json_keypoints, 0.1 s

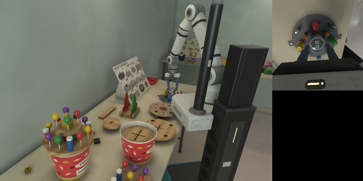R 410 100 83, -16 -5 -99, -56 -82 13, 52. Base. Camera -905 660 642, 90 -19 -39, -19 -98 4
{"arm": {"points": [429.2, 106.1, 201.4, 430.5, 129.9, 78.4, 390.4, 70.6, 87.7]}, "base": [0.0, 0.0, 0.000]}

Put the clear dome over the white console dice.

{"arm": {"points": [426.7, 108.3, 193.1, 427.2, 131.5, 70.1, 387.9, 72.9, 79.5]}}
